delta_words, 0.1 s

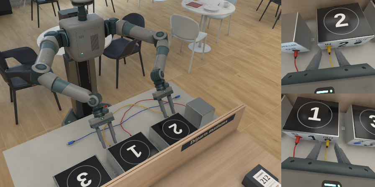R -136 1064 899, 32 82 -48, -83 0 -56, 56. L 219 1064 1154, 34 82 -46, -80 0 -60, 56. Base. Camera 1128, 2 62 79, 100 -3 0

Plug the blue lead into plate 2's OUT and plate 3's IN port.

R left 22 up 15 away 8 cw 9 L right 4 up 15 away 23 ccw 9 B500500500
